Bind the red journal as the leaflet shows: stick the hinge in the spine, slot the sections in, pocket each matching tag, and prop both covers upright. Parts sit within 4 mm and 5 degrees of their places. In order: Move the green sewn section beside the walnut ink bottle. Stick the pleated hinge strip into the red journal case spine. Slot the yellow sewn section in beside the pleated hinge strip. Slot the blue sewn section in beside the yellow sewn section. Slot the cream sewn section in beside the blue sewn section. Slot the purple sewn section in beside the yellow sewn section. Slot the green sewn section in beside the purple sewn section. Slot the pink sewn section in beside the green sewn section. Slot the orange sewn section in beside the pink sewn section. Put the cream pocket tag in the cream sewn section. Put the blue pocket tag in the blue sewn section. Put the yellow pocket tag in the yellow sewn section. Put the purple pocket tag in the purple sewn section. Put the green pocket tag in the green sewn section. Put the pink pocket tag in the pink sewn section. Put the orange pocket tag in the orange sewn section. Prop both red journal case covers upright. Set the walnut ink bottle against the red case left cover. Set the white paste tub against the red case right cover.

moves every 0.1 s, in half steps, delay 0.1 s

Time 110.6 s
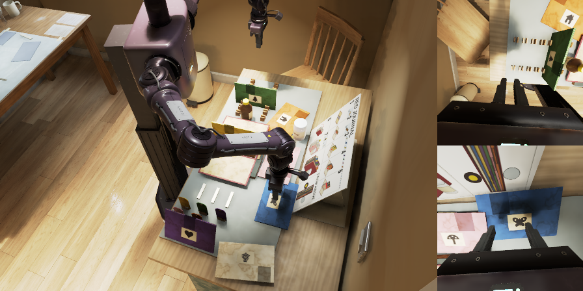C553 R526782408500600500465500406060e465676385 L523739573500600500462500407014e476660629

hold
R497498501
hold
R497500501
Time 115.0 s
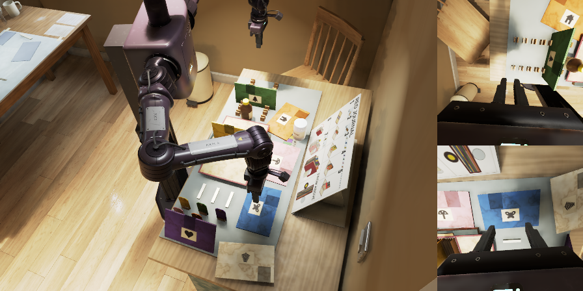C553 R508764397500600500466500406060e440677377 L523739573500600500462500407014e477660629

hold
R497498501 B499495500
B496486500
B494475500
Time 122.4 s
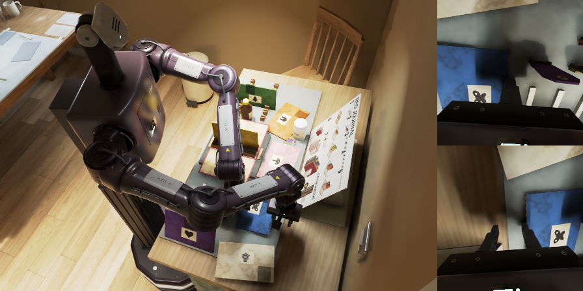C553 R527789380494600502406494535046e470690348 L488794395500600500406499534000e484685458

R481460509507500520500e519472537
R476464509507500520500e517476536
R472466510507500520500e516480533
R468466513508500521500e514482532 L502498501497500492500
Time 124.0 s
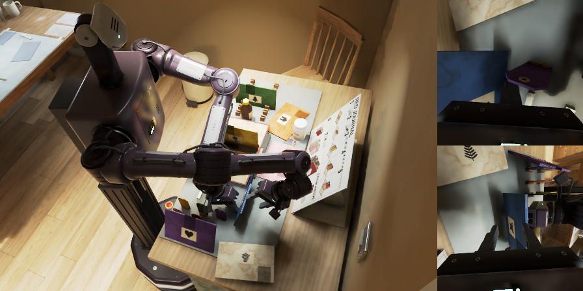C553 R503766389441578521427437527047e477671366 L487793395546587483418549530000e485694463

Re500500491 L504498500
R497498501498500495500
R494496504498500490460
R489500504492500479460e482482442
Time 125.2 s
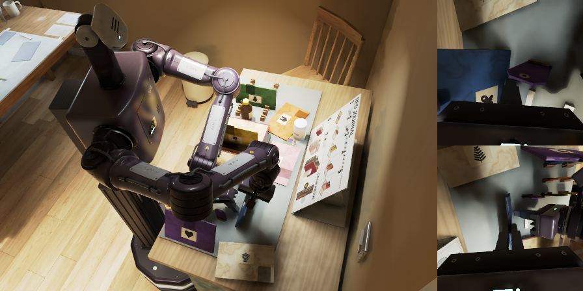C553 R498766391473596509410472533005e466663341 L487790395548586482420551530000e486693464

R497500501501498498500
hold
hold
R502486501 L489482506
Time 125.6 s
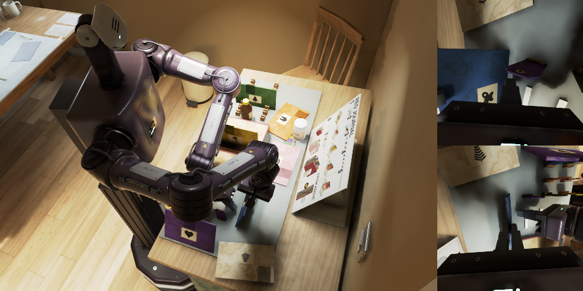C553 R498766391474596509410472533005e466663341 L485789396548586482420552530000e486693464

R507468499500500496500 L476464509501500503500
R510448498494500484500 L460446511505500513500
R511438496488500473500 L444432513511500529500e506448501
R507442499488500467500 L435426515517498547500e510416502
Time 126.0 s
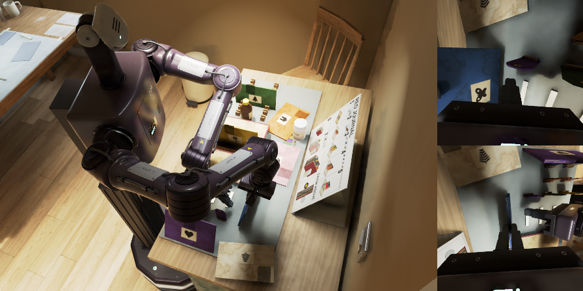C553 R500760390479598508408478533005e464659339 L480782397544588484417547531000e486690464

R504458500490500467500e484484491 L430430516521498557500e504416506
R504478500493500482500e489482495 L441440511519500552500e504438506
R502492501498500495500 L458456506514500539500e497458501
L478476506508500523500e500478504
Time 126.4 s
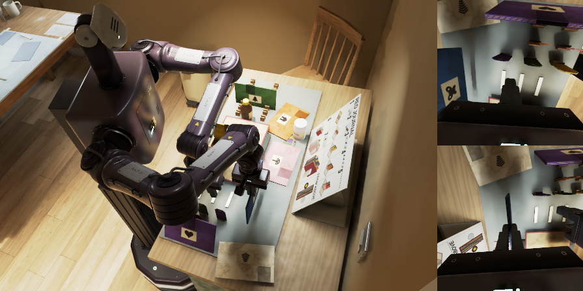C553 R502750389500600500406500534005e458653336 L467767400510599497406510534000e487674465

L490492502
hold
hold
hold
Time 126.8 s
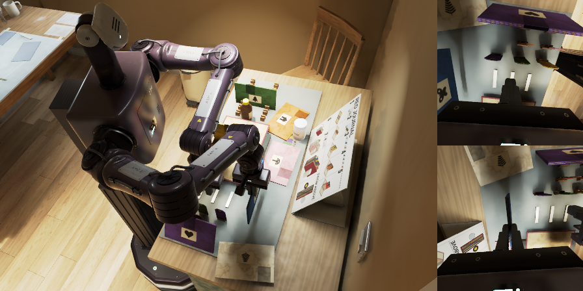C553 R502750389500600500406500534005e458653336 L464764400500600500406500534000e487671465

hold
B500500504
B500501518
B500501535
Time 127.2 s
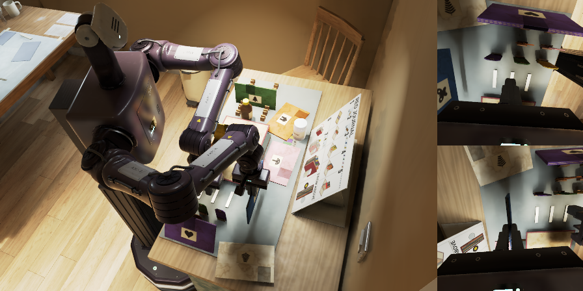C553 R502750390501600500406500534005e459653336 L464764400500600500406500534000e487671465

L499498506 B500502550
B500502558
B499502558
B499502551
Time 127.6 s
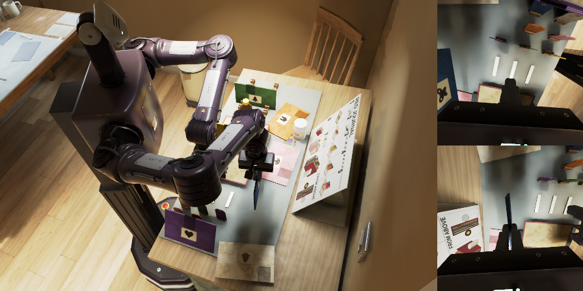C553 R508750406500600500402500520005e473653347 L469764411500600500402500520000e483671479

B500502539
B500501521
hold
hold
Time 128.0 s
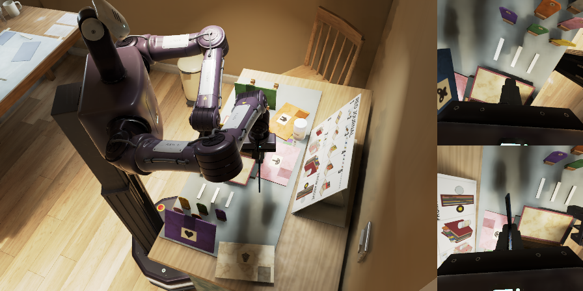C553 R510750422501600500400501508005e483652358 L471764422500600500400500508000e477671490

hold
hold
hold
hold
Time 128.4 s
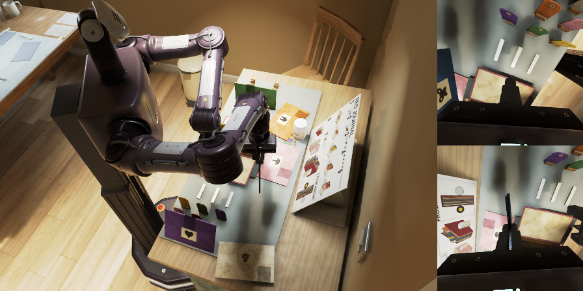C553 R511750421500600500400500508005e482653358 L471764421500600500400500508000e477671490

hold
hold
hold
L498494519e499484513
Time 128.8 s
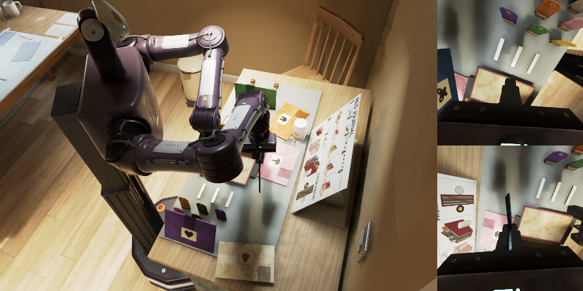C553 R511750421500600500400500508005e482653358 L471764421500600500400500508000e477671490

R497494503 L499490543e498460536
R497480503 L501482574e492440560
R497458503 L501474603e487446590
R498424504 L504470617
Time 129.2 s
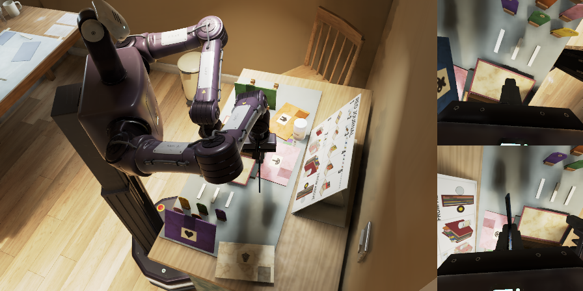C553 R511749421500600500400500508005e482652358 L472762430500600500400500508000e476663497

R497396503e470440504 L501470623
R496384505500498500500e460422513 L501470623
R494384513500492500500e457424523 L502470621
R491402531500480500500 L504472622
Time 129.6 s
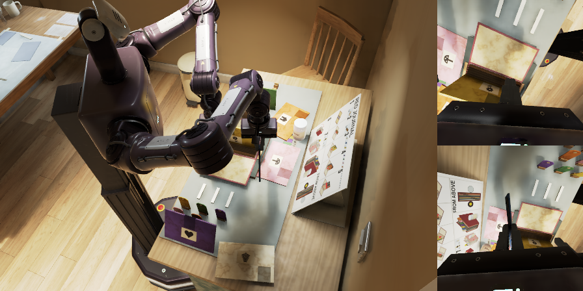C553 R511728421501600500400501507005e475639357 L473755457500600500400500508000e469656524

R489426552500466500500 L504472622
R486454579497448501500 L505470624
R482474601497434501500 L505470624e403494589
R479488615500426500500 L503470623
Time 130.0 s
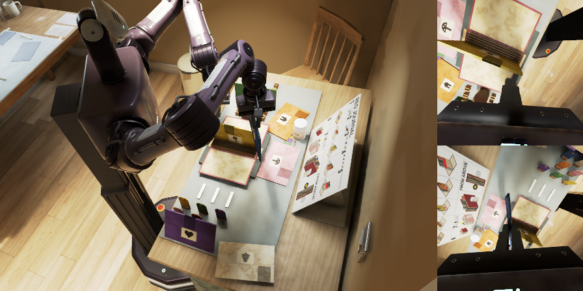C553 R508711433500600500402500481005e471629368 L474749484500600500400500508000e451654549

R476496620503420499500 L503470619
R477504614503420499500 L505470620
R478512606502426501500 L505470615
R482534586500440500500 L503476593e439518526
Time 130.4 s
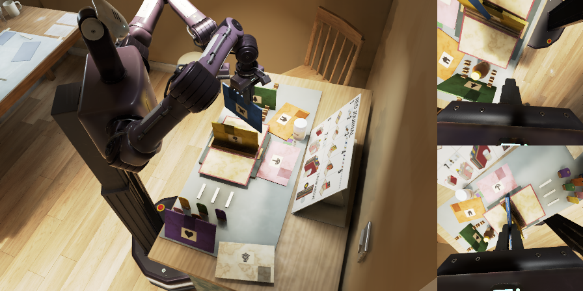C553 R504710459500600500430500429005e472627390 L475743511500600499400500508000e428657565

R487558564501454498500 L503482564e462504512
R493582536503472499500 L504488532503500499500e484494502
R497602512502486501500
R498612499502494501500e532554522 L500498496
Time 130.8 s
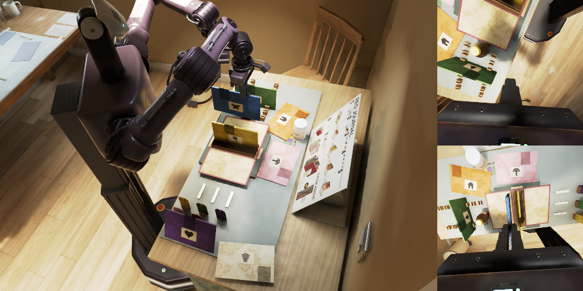C553 R501723475500600499460499408005e473632405 L476739527500600499400500508000e417660569

R495612491e530554517
R489588480
R486560472
R486532468
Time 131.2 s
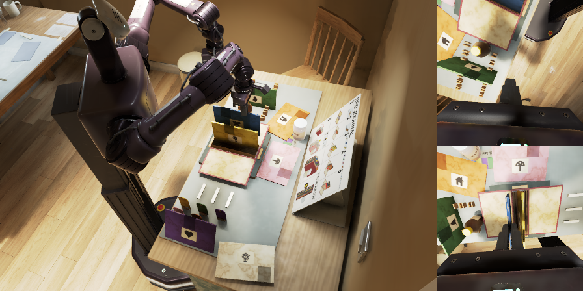C553 R500746474499600500463500407005e480642408 L476739527500600500400500509000e417660569

R489516471
R492506483
hold
hold
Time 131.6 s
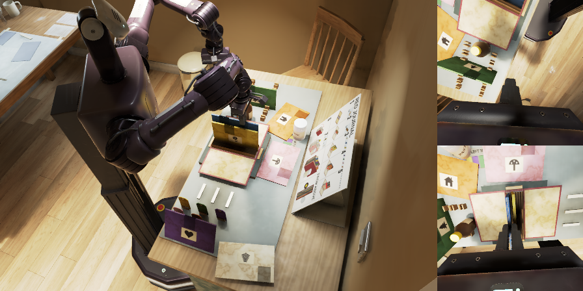C553 R498751469500600500462500407005e482644404 L476739527500600500400500508000e417660569

hold
hold
hold
R499498493 L498496495
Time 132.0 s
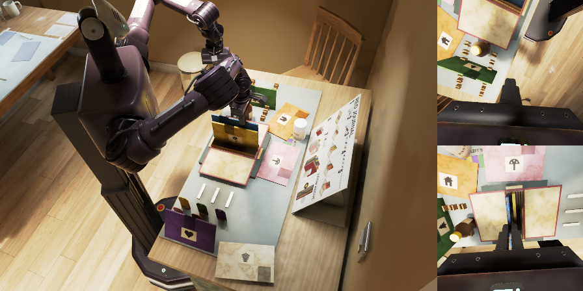C553 R498751469500600500462500407005e482644404 L476739527500600500400500508000e417660569

R499498493 L499496493
R500498496
L497498497
hold
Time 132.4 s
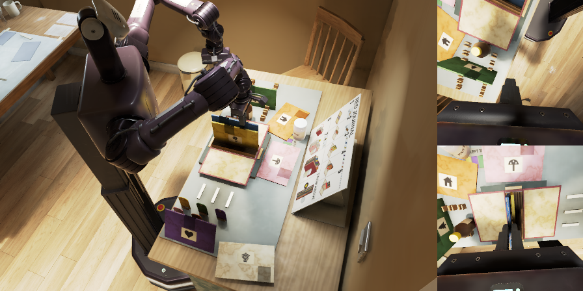C553 R498751469500600500462500407005e482644404 L476739526500600500400500508000e417659569

hold
R496504494
R494510493
R496516494
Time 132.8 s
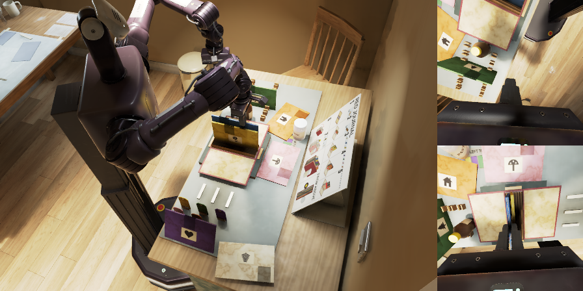C553 R498752468500600500462500407005e482644404 L476739526500600500400500508000e417659569

R497520497501500498500
R497516497
R497510497
hold
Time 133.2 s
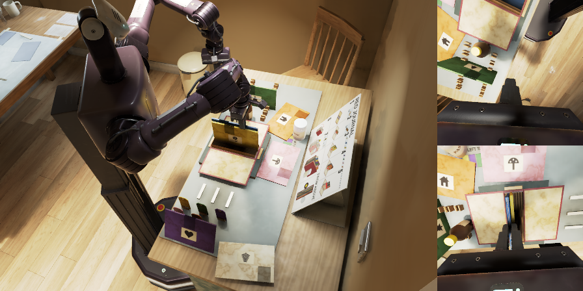C553 R498756468501600500462501407005e483646404 L476739526500600500400500508000e417659569

hold
hold
R497500497500500500510
R497500497500500500509
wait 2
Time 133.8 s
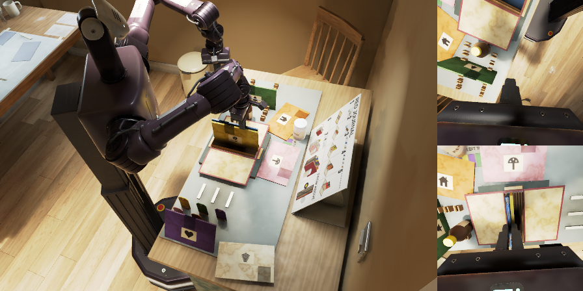C553 R498756468501600500462501407009e484647404 L476739526500600500400500508000e417659569

R499498497
hold
R499492497
R499480497
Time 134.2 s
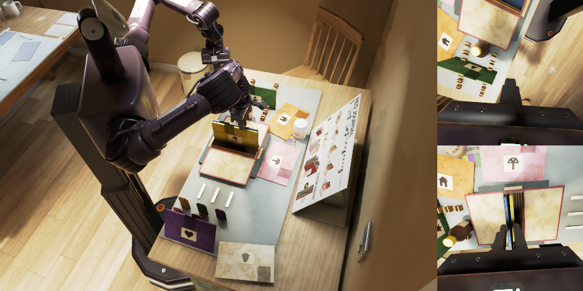C553 R498756468500600500462500407014e484647404 L476739526500600500400500508000e417659569

R497472497
R497470497 L497498497
R496478498
R498490499
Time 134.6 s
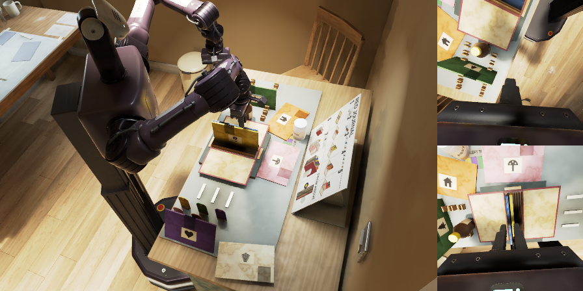C553 R498751468501600500462500407014e482644403 L476739526500600500400500508000e417659569

R499496497
hold
hold
B500499497
B499498487
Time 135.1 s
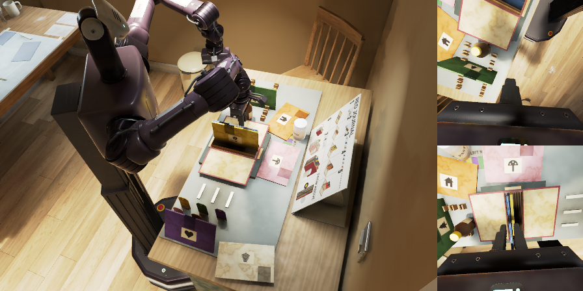C553 R498750468500600500462500407014e482644403 L476739526500600500400500508000e417659569

B499495472
B498493458
B497490447
B497489438
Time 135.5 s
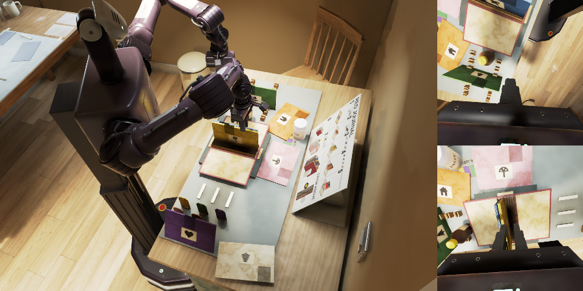C553 R499750458501600500455500411014e479643393 L482739518500600499401501516000e427659564

B497488432
B497488429
B496488430
B496488434
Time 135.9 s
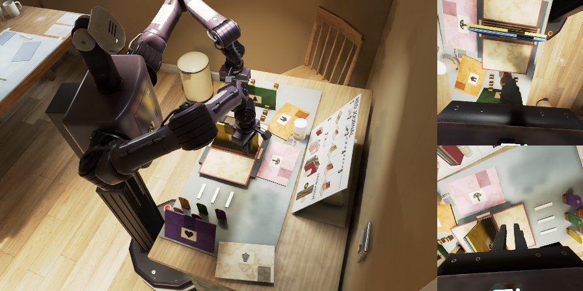C553 R500750430500600500438500422014e467643371 L496739492500600500407500536000e451659549

B497489439
B498491448
B498493460
B499495474
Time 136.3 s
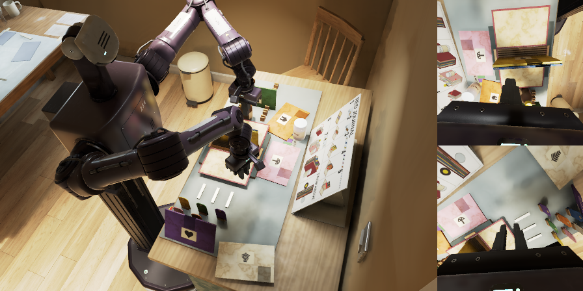C553 R495750405501600500424501435014e452643354 L502739466500600500415500553000e470659532

B500498488
hold
hold
hold
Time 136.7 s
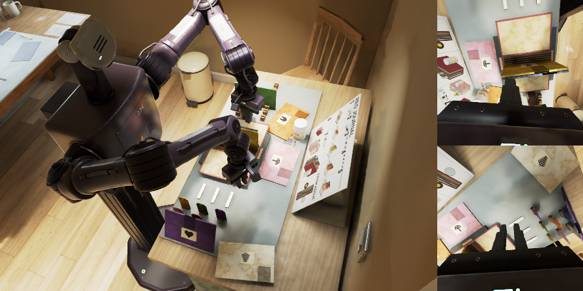C553 R493750398501600500421501439014e447644350 L504739460500600500418500557000e474659526

hold
hold
R495504482500512500532 L495506482500490500500
R493512466500530500500 L493514466500478500500
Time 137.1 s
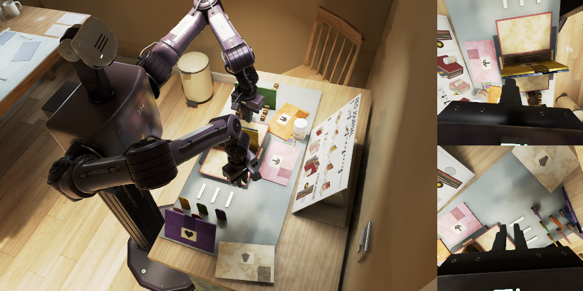C553 R494750399500600500421500439014e447644350 L504739460500600500418500557000e474659526

R491526440500554500500 L490526437500460500500
R489536415500572500500 L487538409500446500500
R485540398502584501500e482534427 L482546394500436500500
R484540395502588501500 L480548389500432500500
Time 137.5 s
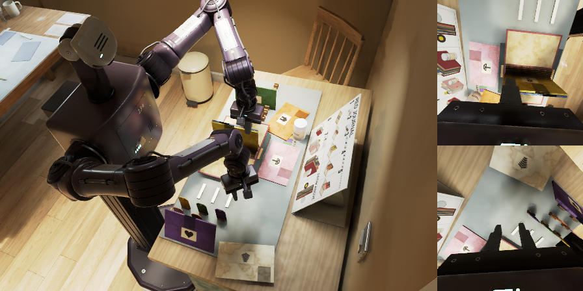C553 R492755387500600499404500473041e446649339 L502745447500600500405500531000e483656515

R483540397500590500500 L480550391499432497500e555508387
R485542400500590500500 L479550393499430497500e546518383
R485542400500590500500 L481548394498430499500e537532383
R485542398500590500500 L481548392498430499500e528540386
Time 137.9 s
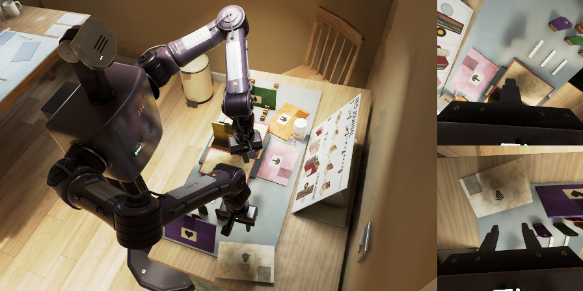C553 R490765363500600501409500541046e439657323 L498756423501600501402501479000e495657490

R485540398500588500500 L482548390498432499500e517546385
R485542398500588500500 L482550390498432499500e507552388
R487540399500590500500 L483548393498430499500
R487538403498586499500 L482548394498430499500
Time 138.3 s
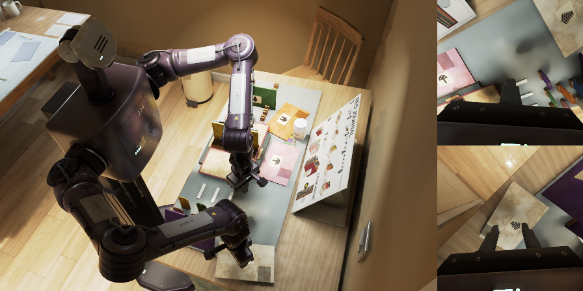C553 R487775340500600501456499590046e430666310 L495768398500600501426501433000e500667465

R488532423497570501500 L484550395498432499500
R491522446500550500500 L485546400498434499500
R496510474500526500500 L488538421501446498500
L493526447501462498500
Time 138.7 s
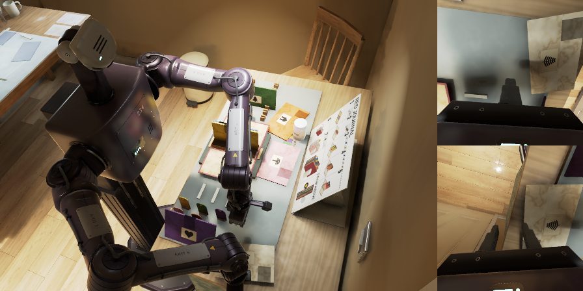C553 R485782322500600501509499600046e423673304 L491779374500600500470500405000e494680442

L498510475498480499500
L499500497
L500498504
hold
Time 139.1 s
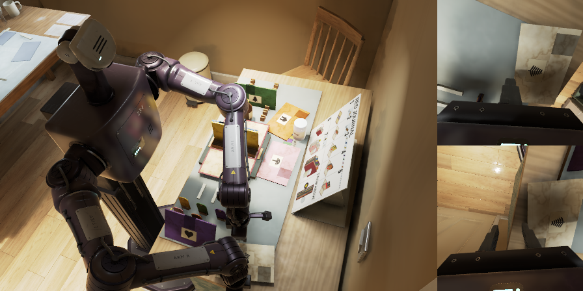C553 R485783321500600500512500599046e423674304 L490783366500600501488501401000e490685434

hold
hold
R498498504 L500500504
R499498506 L501500507
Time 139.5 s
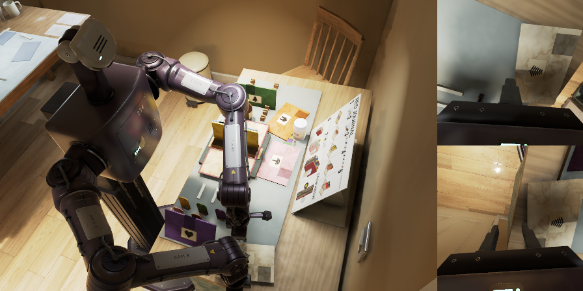C553 R485783321500600500512500599046e423674304 L490783366500600501488501401000e490685434

hold
L499498506
hold
hold
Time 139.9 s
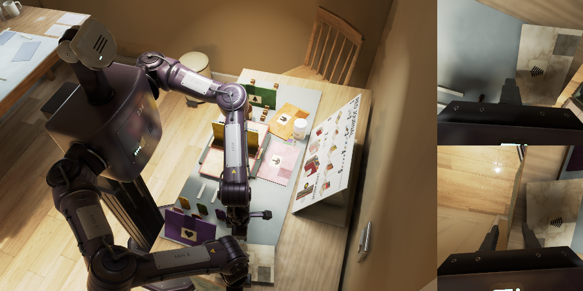C553 R485783322500600500512500599046e424674305 L491783367500600500488500401000e491685435

R498508504e510504507 L499508502
R498520504e514506508 L501518503
R500530504498502499500 L500532504498500499500
R499538506 L500540504
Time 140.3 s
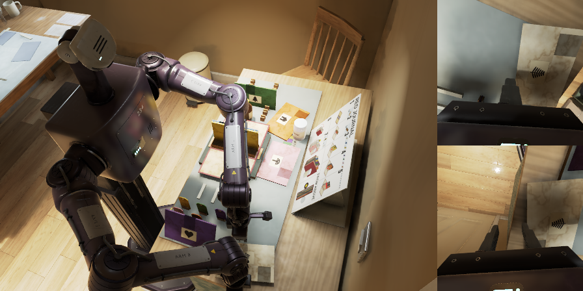C553 R485785322500600500512500599046e425674305 L491785367500600501488501401000e490686434

R499536506 L498538504
R498526504 L497528501
R500514511 L497516497
R499504517 L498504495
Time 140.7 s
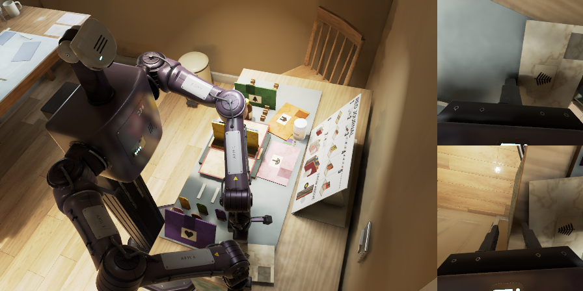C553 R485793322500600500513500599046e427679307 L491793367500600500488500401000e489691433

R499498517
R499496513
R500488511505500498500
R500478509512500498500
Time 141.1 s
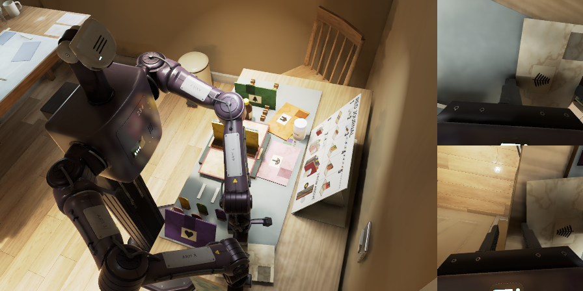C553 R485794324500600499513501599045e428679307 L491794366500600500488500401000e488691432

R502468512516500498500
R501462513520498498500
R501460518523498497500
R501462522521500496500e482488490
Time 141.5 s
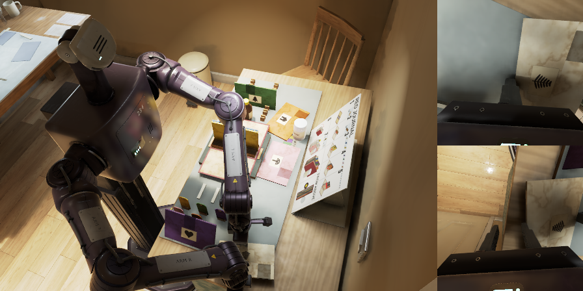C553 R485788325501599510513490599045e423677304 L491794366500600500488500401000e488691432

R501462527521500496500
R502464531523500497500 L498500499497500501500
R502466536523500497500 L498500499490500502500
R503470538522498499500 L498498499481500503500
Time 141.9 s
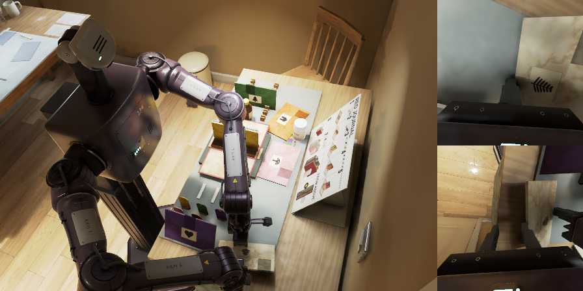C553 R486780329504597526513474596045e418675301 L491794366500600500487500401000e488691433

R504474545520498498500 L498498499474500504500
R503478549520498498500 L498498499468500504500
R501484553521498496500 L496496498465500505500e527506568
R503490554520500498500 L497496497465500505500
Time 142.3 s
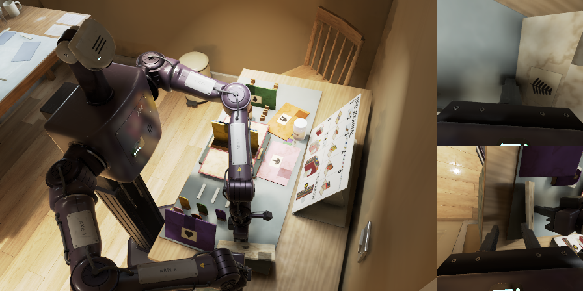C553 R487772336506591541512459590045e415675300 L491794366498599483487483402000e494692445

R502496555520500500500 L498496495467500505500
R502502555518498499500 L498496495466500507500
R501510553516500498500 L498496495467500505500
R501514544512500498500e507516503 L499496493472500503500
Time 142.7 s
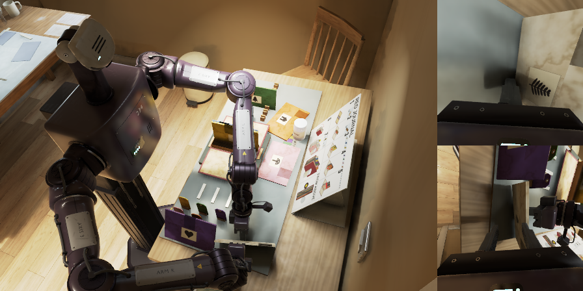C553 R488767345507582556510443582047e413678299 L491793366495592460488460409000e498694460

R498510525504500502500e509506504 L499496493482500501500
R498494510e506494502
R498488499496502498500
hold
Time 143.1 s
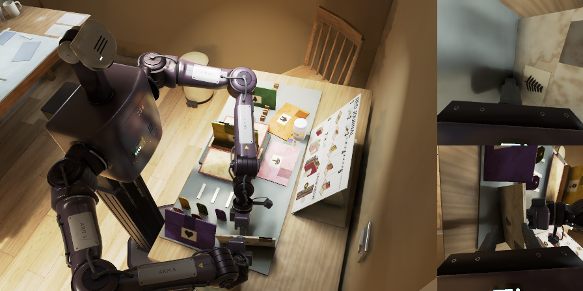C553 R489767351507578562510438578046e413679299 L491793365494586449489449415000e498697467

R497496503496500500500
R498498504491500500460 L497498503
R500500509480500502460
R501502513467500505460
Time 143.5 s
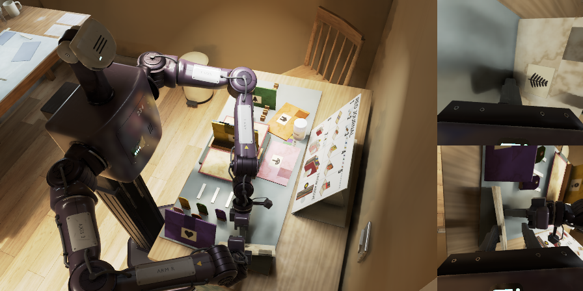C553 R489766351508580559510441580046e413678299 L491793365494586449489448415000e498697467

R502500516461500505500
R501498518461500505500 L500498504
R500496515472500503461 L499494508
R500496511486500503500 L499488513
